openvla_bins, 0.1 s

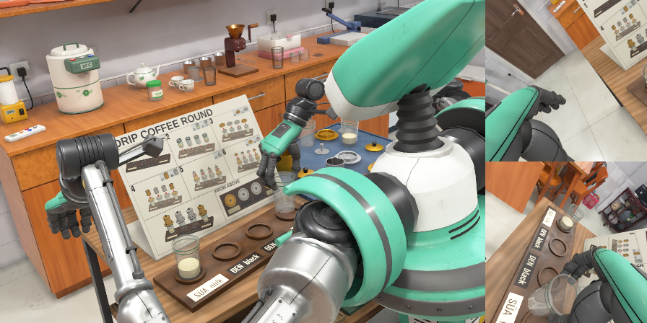R 94 44 1157, 9 90 44, -83 30 -46, 49, tips 16 12 124, 24 76 125, 6 76 125, -10 43 56, -22 42 51. L -236 131 789, 7 90 44, 62 30 -72, 96, tips 15 12 123, 21 -106 124, 4 -106 125, -13 -107 122, -28 -104 102. Base. Camera 685, -7 -90 -43

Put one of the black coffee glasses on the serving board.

113 134 118 128 126 127 92 128 128 128 128 128 128 128 128 128 128 128 128 128 128 128 128 128 128 128 128 128 255 128 128 128 128 128 128 128 128 128 128 128 128 128 128 128 128 128 128
